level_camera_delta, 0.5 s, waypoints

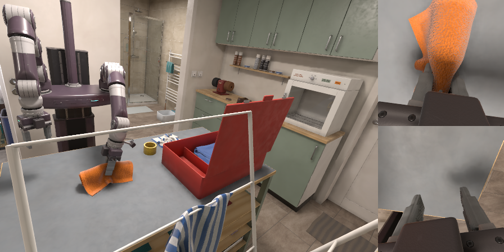R -569 448 710, 1 100 0, -53 0 -85, 60. L -295 564 725, -20 96 -18, -56 4 83, 26. Base. Camera 1462, 5 38 92, 99 -13 0

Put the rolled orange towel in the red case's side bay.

R500500500 L505446504501489501496 B500500500
